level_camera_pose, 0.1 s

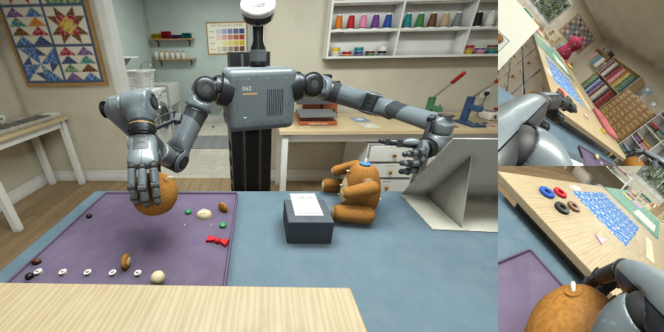R -241 301 527, 0 100 -1, 21 -1 -98, 96, tips 17 -14 121, 29 101 124, 6 104 124, -17 95 122. L 416 262 677, -100 0 10, 10 0 100, 96, tips 17 31 112, 31 -123 112, 6 -124 114, -20 -124 110. Base. Camera 469, -1 42 91, 100 2 0
R440575382500600499521499402096t500500500i500500500m500500500r500500500 L604565419400500510510500600096t500500500i500500500m500500500r500500500 B500500500

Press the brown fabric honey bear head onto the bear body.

R454571385500600499534499406084t500543502i497461499m500474499r500493501 L604566419t500499500m500500499
